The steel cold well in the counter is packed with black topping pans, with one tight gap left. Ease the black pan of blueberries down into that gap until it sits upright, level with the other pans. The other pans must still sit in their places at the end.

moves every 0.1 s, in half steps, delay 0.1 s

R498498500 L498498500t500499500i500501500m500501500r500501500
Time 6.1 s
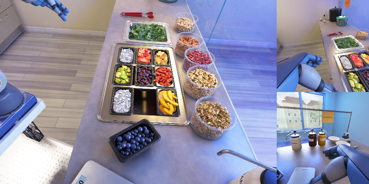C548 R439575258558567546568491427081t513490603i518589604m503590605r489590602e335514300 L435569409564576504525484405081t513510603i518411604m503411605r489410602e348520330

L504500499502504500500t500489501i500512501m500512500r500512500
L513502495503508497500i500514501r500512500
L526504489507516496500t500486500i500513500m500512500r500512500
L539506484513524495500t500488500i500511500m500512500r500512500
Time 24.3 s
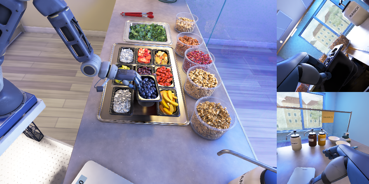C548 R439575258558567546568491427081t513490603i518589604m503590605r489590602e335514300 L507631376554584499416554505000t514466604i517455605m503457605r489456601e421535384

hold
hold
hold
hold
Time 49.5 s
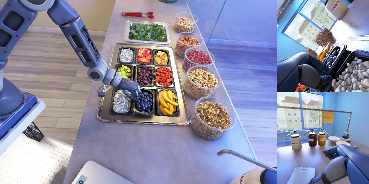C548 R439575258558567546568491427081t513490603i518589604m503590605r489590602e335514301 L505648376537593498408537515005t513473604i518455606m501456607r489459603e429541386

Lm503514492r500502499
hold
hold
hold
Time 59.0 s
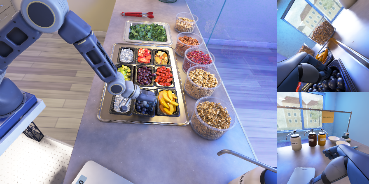C548 R439575258558567546568491427081t513490603i518589604m503590605r489590602e335514300 L524652364529596502404529495000t512461603i520461605m504461604r489462602e440548368

L507500504
L505500503
L503500503
hold
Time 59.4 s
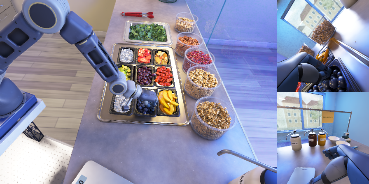C548 R439575258558567546568491427081t513490603i518589604m503590605r489590602e335514300 L526652365529596501404529495000t512461603i520461605m504461604r489462602e441549369

L500498502
hold
hold
hold
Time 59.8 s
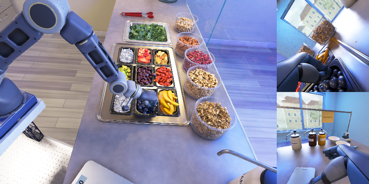C548 R439575258558567546568491427081t513490603i518589604m503590605r489590602e335514300 L526652365529596501404529495000t512461603i520461604m504462604r489462602e441549369

Lt501499500i497500500m500498501r500496500
Lt500502501i498498501m499497502
Lt500502500
Lt500501500i500498501
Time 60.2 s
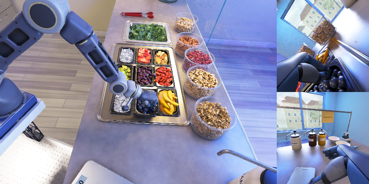C548 R439575258558567546568491427081t513490603i518589604m503590605r489590602e335514300 L526652365529596501404529495000t512463604i519460605m504461604r489460602e441549369

Lm499497501
Lt500499499
hold
Lt500497498i501499500
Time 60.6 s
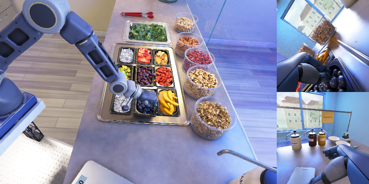C548 R439575258558567546568491427081t513490603i518589604m503590605r489590602e335514300 L526652365529596501404529495000t511464604i518460605m503461604r489458602e441549369

Lt500498499
hold
Li501498501m499497502
hold
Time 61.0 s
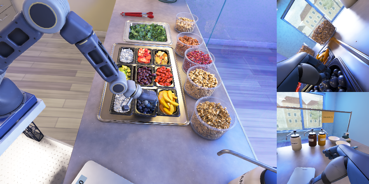C548 R439575258558567546568491427081t513490603i518589604m503590605r489590602e335514300 L526652365529596501404529495000t511464603i519461604m503461604r489458602e441549369

L498500499i501497501m499496502
L495498497t499499499
L494492500
L493480506t500496498i499504498m500499500r500504500
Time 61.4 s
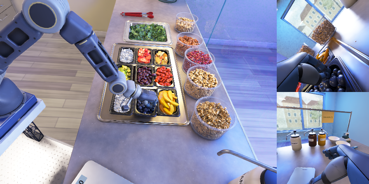C548 R439575258558567546568491427081t513490603i518589604m503590605r489590602e335514300 L526652365529596502404529495000t511463603i520459605m502460605r489458602e440548369

L497470521499502496500t501491497i498508497m500502499
L500468539500502494500t502489496i498510496m501504498
L505474552500504492500t502490497
L509480560499506488500i497506497
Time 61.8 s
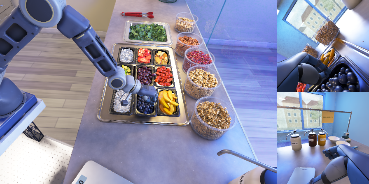C548 R439575258558567546568491427081t513490603i518589604m503590605r489590602e335514300 L525647370531595501405531496000t511460602i520462604m502458605r489462602e437546373

L512488565499506488500t502493497i497502499r500498500
L516492564499506488500t500503501i498496502m501501500r500496500
L515500560500504490500
L514504554500502494500i500498501
